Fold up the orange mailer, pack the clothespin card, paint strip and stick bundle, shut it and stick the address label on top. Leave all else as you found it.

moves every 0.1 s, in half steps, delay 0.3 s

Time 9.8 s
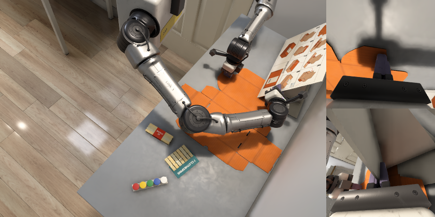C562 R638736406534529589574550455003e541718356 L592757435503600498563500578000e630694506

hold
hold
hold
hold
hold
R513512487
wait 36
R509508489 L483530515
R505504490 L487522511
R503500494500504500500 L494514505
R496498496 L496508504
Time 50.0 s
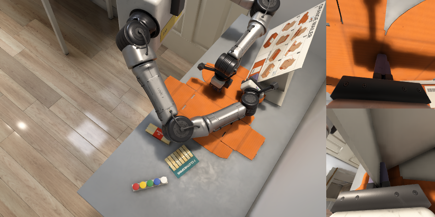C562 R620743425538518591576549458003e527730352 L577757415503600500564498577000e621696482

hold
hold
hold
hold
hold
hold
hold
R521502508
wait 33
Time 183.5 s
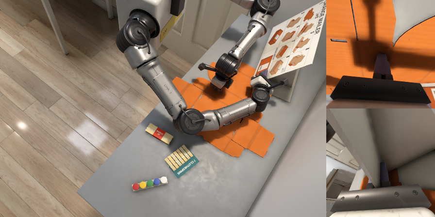C562 R631743431537516592577550460003e538730360 L578757415503600500564498577000e621696482

hold
hold
hold
hold
hold
hold
hold
hold
R526504522
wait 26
R526504520
hold
hold
hold
hold
R526504522
hold
hold
hold
hold
hold
hold
hold
hold
hold
hold
hold
hold
hold
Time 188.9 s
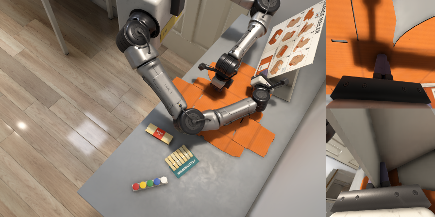C562 R631743431537516592577550460003e538730361 L578757415503600500564498577000e621696482

hold
hold
R526504522
hold
hold
hold
hold
hold
hold
hold
hold
hold
hold
hold
R526504522
hold
hold
hold
hold
hold
hold
hold
hold
hold
hold
R526504522
hold
hold
hold
hold
hold
hold
hold
hold
R526504522
hold
hold
hold
L473540508
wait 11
L473538506
hold
hold
hold
hold
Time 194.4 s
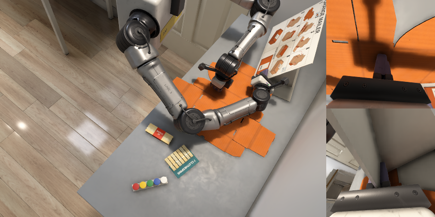C562 R632743431537516592577550460003e538731361 L578757415503600501564498577000e621696482

hold
hold
hold
hold
R526504522
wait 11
R526504522
hold
hold
hold
hold
hold
hold
R526504522
hold
hold
hold
hold
hold
hold
hold
R526504522
hold
hold
hold
hold
hold
hold
R526504522
hold
hold
hold
hold
hold
hold
hold
R526504522
hold
hold
hold
hold
hold
hold
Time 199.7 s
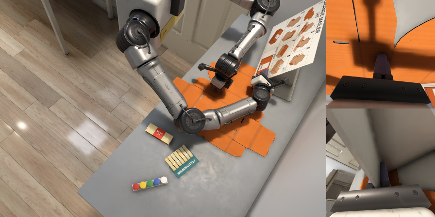C562 R632743432537516592577550460003e538731361 L578757415503600501564498577000e621696482

R526504524
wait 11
R526504524
hold
hold
R520504528 L483530507
R511504531 L490520503
R503504534 L494508501
R495502532 L492494497
R496502520 L491480493
R494504501 L489472489
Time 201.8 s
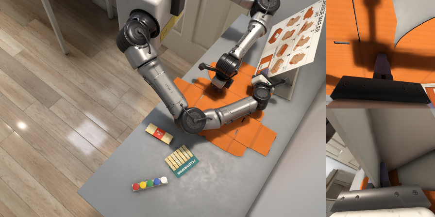C562 R632743433536516592577550461004e539731362 L578757415502600501564498577000e621696482

R481504490 L483478485
R461504487 L474492480e484490471
R447506483 L464500479
R445506485494498503500 L462506479
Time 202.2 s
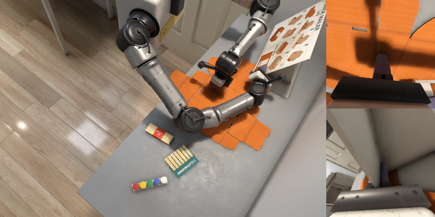C562 R631743437541515590575550457003e538731362 L576753414500600500564500577000e620695481

R449504488 L471514483
R455504488494498503500 L483524488
R471504491 L492522495
L496516498
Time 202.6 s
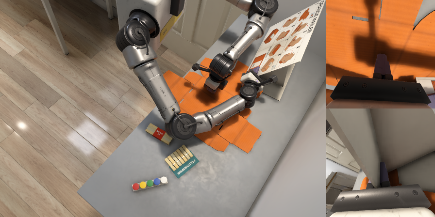C562 R621743434542515589575550456003e530732355 L569753409500600500564500577000e617694475

L500512500
L500510500
L500510500
L500514502
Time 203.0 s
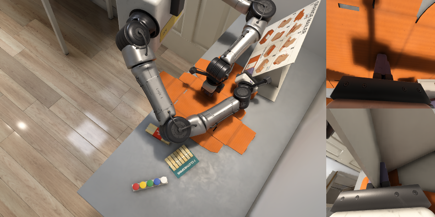C562 R615743433542515589575550456003e525732352 L567757408500600500564500577000e615696473

L498518502
L496524504
L494530505
L491536507
R504504502 L489536507
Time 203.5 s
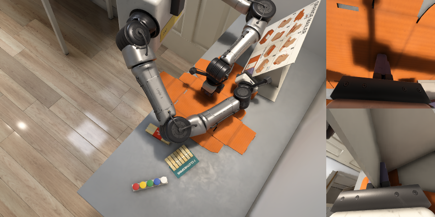C562 R616743433542515589575550456003e524732352 L567757408500600500564500577000e615697473

R506504503 L485538507
R508504505 L484538505
R512504505 L482538504
R513504507 L480538504
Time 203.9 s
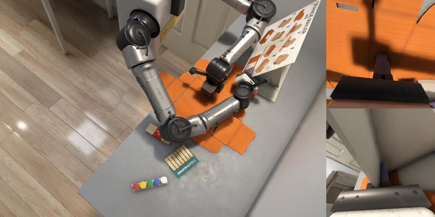C562 R616743433542515589575550456003e524732352 L567757408501600499564500577000e615697473

R515504507 L478540502
R517504508
L476540502
hold
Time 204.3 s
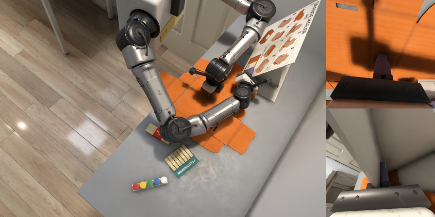C562 R616743433542515589575550456003e525732352 L567757408502600500564499577000e615697473

hold
hold
hold
R517504510
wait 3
R519504510
hold
L476538502
hold
R519504512
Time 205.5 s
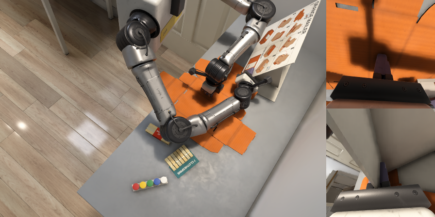C562 R616743433542516590575550457003e525732352 L567757408503600501564498577000e615697472

hold
hold
hold
hold
hold
hold
hold
hold
R521502512
hold
hold
R521502514
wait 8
R521502514
hold
hold
hold
hold
hold
hold
hold
R523502516
hold
hold
hold
hold
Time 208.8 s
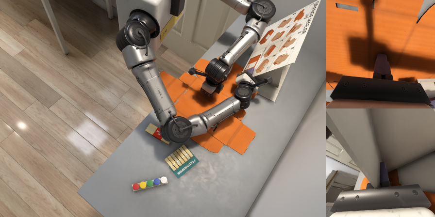C562 R616743433541516590575550457003e525731352 L567757408503600501564498577000e615697472

L478538504
hold
hold
hold
hold
hold
hold
hold
R523502516
hold
hold
hold
hold
hold
hold
R525502516
hold
hold
hold
hold
hold
hold
hold
hold
hold
hold
hold
R525502518
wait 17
R525502518
hold
hold
hold
hold
hold
hold
hold
hold
hold
hold
R524502520
hold
hold
hold
hold
hold
hold
hold
hold
hold
hold
R524502520
hold
hold
hold
hold
hold
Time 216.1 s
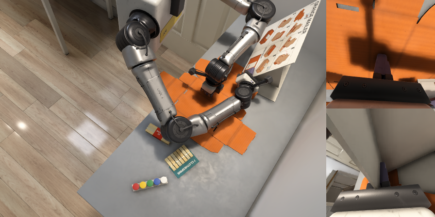C562 R616743433541516590575550457003e526731352 L567757408503600501564498577000e615697472

hold
hold
hold
R526502520
hold
hold
hold
hold
L478538504
hold
hold
hold
hold
hold
hold
hold
hold
hold
hold
hold
hold
hold
hold
R526502522
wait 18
R526502522
hold
hold
hold
hold
hold
hold
hold
hold
hold
hold
hold
hold
hold
R526502522
hold
hold
hold
hold
hold
hold
hold
hold
hold
R526502524
hold
hold
hold
hold
hold
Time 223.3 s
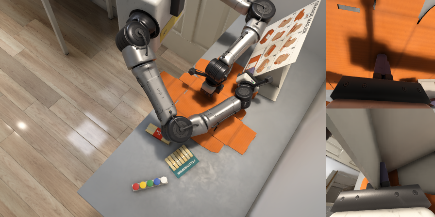C562 R617743433541515590575550457003e526732353 L567757408503600501564498577000e615697472

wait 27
R526504524
hold
hold
hold
hold
hold
hold
hold
hold
hold
hold
hold
hold
R526504524
hold
hold
hold
hold
hold
hold
hold
hold
R526504524
hold
hold
hold
hold
hold
hold
hold
hold
hold
R526504524
hold
hold
hold
hold
hold
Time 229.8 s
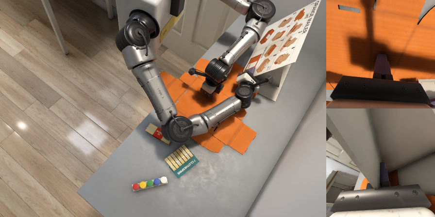C562 R617742433542515590575550457003e526732353 L567757408503600501564498577000e615697472

hold
hold
R526504526
hold
hold
hold
hold
hold
hold
hold
hold
hold
hold
hold
hold
R526504526
hold
hold
hold
hold
hold
hold
hold
hold
R526504526
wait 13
R524504524
hold
hold
hold
hold
hold
hold
hold
R524504524
hold
hold
hold
hold
hold
hold
hold
R524504524
hold
hold
hold
R526504526
hold
hold
hold
hold
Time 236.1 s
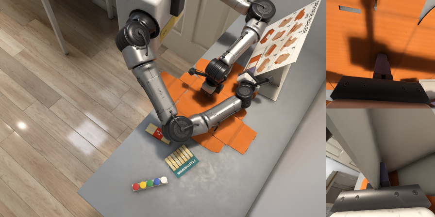C562 R617742434542515590575550457003e527732353 L567757408503600501564498577000e615697472

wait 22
R526504526
hold
hold
hold
hold
hold
hold
hold
hold
hold
hold
hold
hold
hold
hold
hold
hold
hold
R526504526
hold
hold
hold
hold
hold
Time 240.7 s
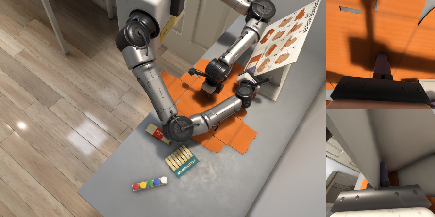C562 R618742434542514590575550457003e527732354 L567757408503600501564498577000e615697472

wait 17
R524506526
Re533474509
hold
hold
hold
hold
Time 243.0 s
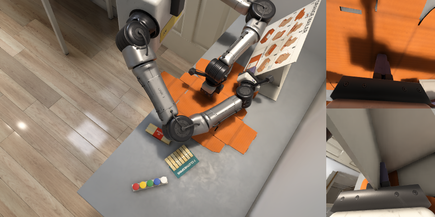C562 R618742434542514590575550457003e527732354 L567757408503600501564498577000e615697472

hold
hold
hold
R524506526
hold
hold
hold
hold
hold
hold
R526506528
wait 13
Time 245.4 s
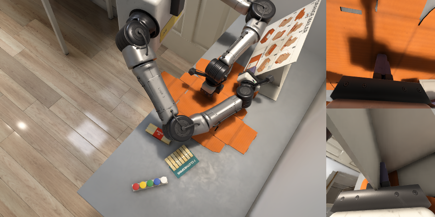C562 R618742434542514590575550457003e528732354 L567757408503600501564498577000e615697472

hold
hold
hold
hold
hold
hold
hold
hold
hold
hold
R526506528
hold
hold
hold
hold
hold
hold
hold
hold
hold
hold
hold
hold
R526506528
hold
hold
hold
hold
hold
hold
hold
hold
hold
hold
hold
R526504528
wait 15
R526504528
hold
hold
hold
hold
hold
hold
hold
hold
hold
hold
R526504528
hold
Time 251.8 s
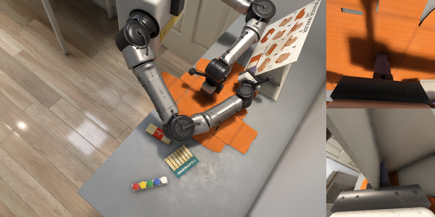C562 R618742435542514590575550457003e528732354 L567757408503600501564498577000e615697472

hold
hold
hold
hold
hold
hold
hold
R526504528
hold
hold
hold
hold
hold
hold
hold
R525504530
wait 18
R525504530
hold
hold
hold
hold
hold
hold
hold
hold
hold
hold
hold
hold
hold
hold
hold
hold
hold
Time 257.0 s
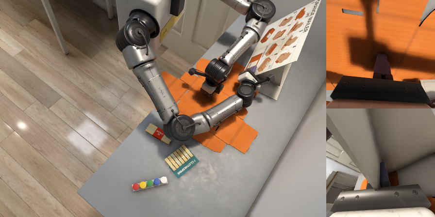C562 R619742435542514590575550457003e528732354 L567757408503600501564498577000e615697472

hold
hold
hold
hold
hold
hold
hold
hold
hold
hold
R526504528
hold
hold
hold
hold
hold
hold
hold
hold
hold
R526504528
hold
hold
hold
hold
hold
hold
R525504530
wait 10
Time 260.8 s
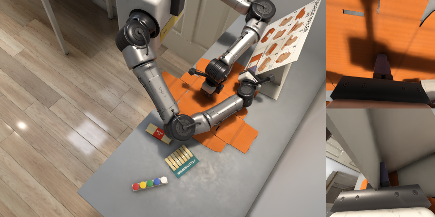C562 R619742435541514590575550457003e529732354 L567757408503600501564498577000e615697472

hold
hold
hold
hold
hold
hold
hold
hold
hold
R525504530
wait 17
R525504530
hold
hold
hold
hold
hold
hold
hold
hold
hold
hold
hold
hold
hold
hold
hold
hold
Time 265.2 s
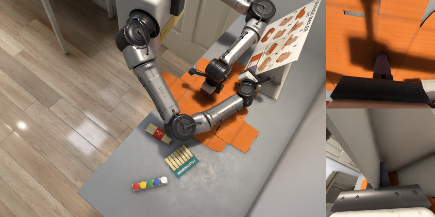C562 R619742436541514590575550457003e529732355 L567757408503600501564498577000e615697472

hold
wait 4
R499500506500500500500 L501502506500500500510
L499502506500500500505
L498502502498498500500
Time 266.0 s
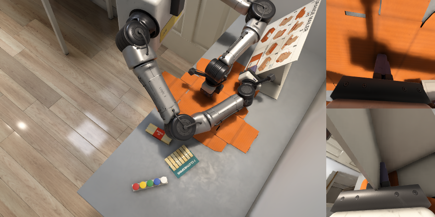C562 R619742436541515590575550457003e530731355 L567757408502600501564498576000e615697472

hold
hold
L502502500
L502500500
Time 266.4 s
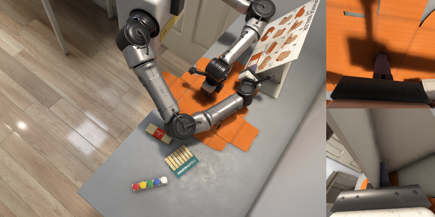C562 R619742437541514590576550458003e529732355 L567757409502600502564497576000e615696472

R500502498 L502490502
L502476504
R497502492 L503476512500500502500
R495502486498502502500 L502486522
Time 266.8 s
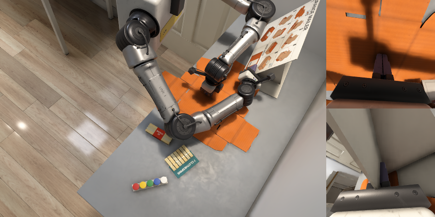C562 R619742437541514590576550458003e529732355 L567757409502600501564498577000e615696472

R493502483 L503496530498500502500
R491502483498504502500 L505502533498500502500
R491502483 L504514526
R493502483 L501524516500500502500
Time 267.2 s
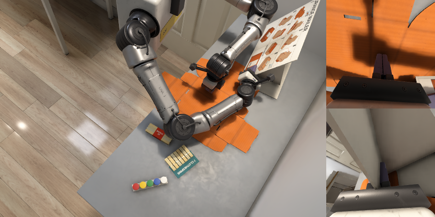C562 R619742435541514590576550458003e528732354 L567753412501600501564498577000e617694475

R495502488498502502500 L499522508
L502516502
L500512500
L500510500
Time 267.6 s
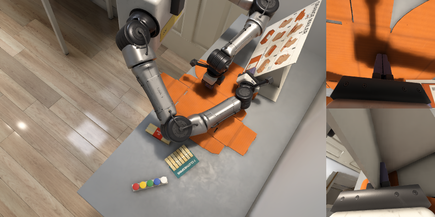C562 R617742432543513589575550457003e525732352 L568755417500600500564500577000e619696479

L500512500
R502502500496500504500 L500516500
L498518502
L496524504
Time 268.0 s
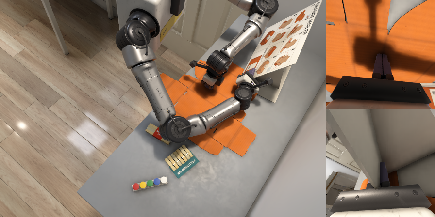C562 R617742431543513589575550456003e524732352 L568757417500600499564500577000e619697480

R502502502496502504500 L494528505
L491534507
R504502502 L487534507
R506502503 L485536507
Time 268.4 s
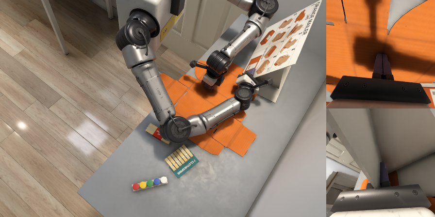C562 R617742431543513589575550457003e524732352 L568757417500600499564500577000e619698480

R510502503 L483536507
R512502505 L481536506
R516502505 L477538506
R496502504498500502500 L498502504500500500500
